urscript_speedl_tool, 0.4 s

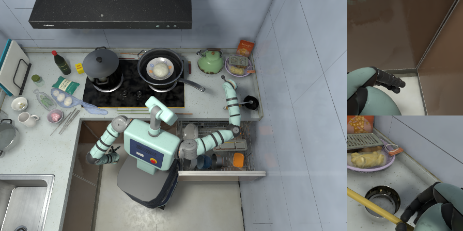R 407 1457 904, -26 92 30, 94 17 30, 0, tips 15 30 91, 16 46 92, 6 37 56. L -500 1954 596, 27 61 74, 84 -53 14, 81, tips 13 10 103, 18 -89 104, 3 -89 105. Base. Camera 2390, 0 91 42, 100 0 0

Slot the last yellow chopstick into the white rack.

speedl(in_tool([-0.211, -0.052, -0.097, 0.67, -0.06, -0.52]), a=5) # right
rq_move(254) # right
set_thumb([0.000, 0.000, 0.000]) # right
set_index([0.000, 0.000, 0.000]) # right
set_middle([0.000, 0.000, 0.000]) # right
speedl(in_tool([0.000, 0.001, -0.001, 0.00, 0.00, 0.00]), a=5) # left
rq_move(0) # left
set_thumb([0.000, 0.000, 0.000]) # left
set_index([0.000, 0.000, 0.000]) # left
set_middle([0.000, 0.000, 0.000]) # left
set_base([0.000, 0.000, 0.000])
